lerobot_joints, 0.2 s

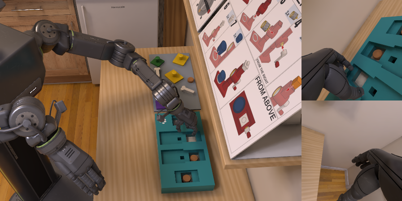R joints 140 40 -119 101 97 -68 56, 544 -165 414, 0 0 -100, 100 0 0, 81, tips 13 -10 103, 18 89 104, 3 90 105, -11 90 102, -24 88 86. L joints 49 43 -49 86 34 -70 47, 627 287 88, 0 0 -100, -97 -22 0, 27, tips 12 -12 105, 12 -67 106, 6 -36 62, -8 -34 55, -18 -33 50. Torso joints 806. Base. Camera 857 -400 1093, -32 57 -76, 87 49 0
{"right_j1.pos": 140.4, "right_j2.pos": 40.2, "right_j3.pos": -119.1, "right_j4.pos": 100.5, "right_j5.pos": 96.8, "right_j6.pos": -68.3, "right_j7.pos": 56.5, "right_grip.pos": 100, "right_thumb_x.pos": 12.6, "right_thumb_y.pos": -10.4, "right_thumb_z.pos": 103.3, "right_index_x.pos": 17.7, "right_index_y.pos": 89.0, "right_index_z.pos": 104.3, "right_middle_x.pos": 3.3, "right_middle_y.pos": 89.6, "right_middle_z.pos": 105.3, "right_ring_x.pos": -10.5, "right_ring_y.pos": 89.9, "right_ring_z.pos": 102.2, "right_little_x.pos": -23.7, "right_little_y.pos": 87.8, "right_little_z.pos": 85.8, "left_j1.pos": 49.1, "left_j2.pos": 43.1, "left_j3.pos": -49.3, "left_j4.pos": 86.2, "left_j5.pos": 34.4, "left_j6.pos": -70.2, "left_j7.pos": 46.7, "left_grip.pos": 33, "left_thumb_x.pos": 12.1, "left_thumb_y.pos": -12.3, "left_thumb_z.pos": 104.5, "left_index_x.pos": 12.5, "left_index_y.pos": -66.6, "left_index_z.pos": 105.9, "left_middle_x.pos": 5.6, "left_middle_y.pos": -36.4, "left_middle_z.pos": 61.8, "left_ring_x.pos": -8.0, "left_ring_y.pos": -34.1, "left_ring_z.pos": 54.9, "left_little_x.pos": -18.2, "left_little_y.pos": -33.2, "left_little_z.pos": 49.8, "t1.pos": 806.2, "forward.pos": 0.0, "left.pos": 0.0, "turn_left.pos": 0.0}

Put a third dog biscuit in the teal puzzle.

{"right_j1.pos": 140.4, "right_j2.pos": 40.1, "right_j3.pos": -119.1, "right_j4.pos": 100.5, "right_j5.pos": 96.8, "right_j6.pos": -68.3, "right_j7.pos": 56.5, "right_grip.pos": 100, "right_thumb_x.pos": 12.5, "right_thumb_y.pos": -10.3, "right_thumb_z.pos": 103.3, "right_index_x.pos": 17.8, "right_index_y.pos": 89.0, "right_index_z.pos": 104.3, "right_middle_x.pos": 3.3, "right_middle_y.pos": 89.6, "right_middle_z.pos": 105.3, "right_ring_x.pos": -10.6, "right_ring_y.pos": 89.9, "right_ring_z.pos": 102.2, "right_little_x.pos": -23.7, "right_little_y.pos": 87.8, "right_little_z.pos": 85.8, "left_j1.pos": 40.8, "left_j2.pos": 55.1, "left_j3.pos": -46.0, "left_j4.pos": 99.4, "left_j5.pos": 34.6, "left_j6.pos": -72.0, "left_j7.pos": 55.9, "left_grip.pos": 33, "left_thumb_x.pos": 12.2, "left_thumb_y.pos": -12.0, "left_thumb_z.pos": 104.5, "left_index_x.pos": 12.5, "left_index_y.pos": -66.8, "left_index_z.pos": 105.9, "left_middle_x.pos": 5.6, "left_middle_y.pos": -36.4, "left_middle_z.pos": 61.0, "left_ring_x.pos": -8.0, "left_ring_y.pos": -34.1, "left_ring_z.pos": 54.5, "left_little_x.pos": -18.1, "left_little_y.pos": -33.2, "left_little_z.pos": 49.9, "t1.pos": 806.2, "forward.pos": -0.1, "left.pos": 0.1, "turn_left.pos": 0.0}
